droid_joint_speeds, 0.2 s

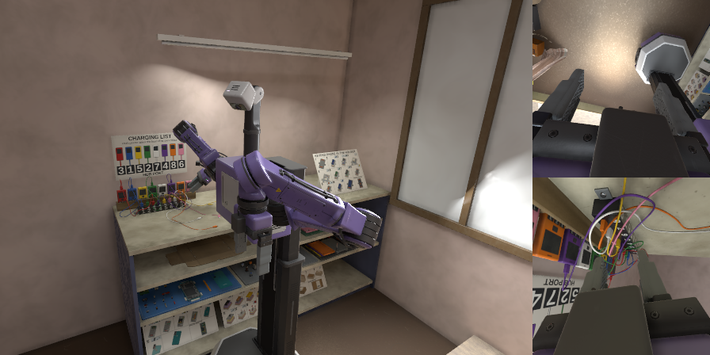R joints 148 52 -103 113 131 -104 43, 63 -667 125, 68 -30 -67, 16 95 -26, 42. L joints 70 105 144 116 37 165 124, 308 462 349, 0 0 -100, 0 -100 0, 94. Torso joints 752. Base. Camera 635 1026 753, -51 -80 -30, -85 53 4

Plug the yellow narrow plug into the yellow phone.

[0.26, 0.20, -0.03, 0.09, 0.03, 0.13, 0.56, 0.55, 0.01, 0.00, -0.01, 0.00, 0.00, 0.00, 0.00, 0.00, 0.000, 0.000, 0.000, 0.00]
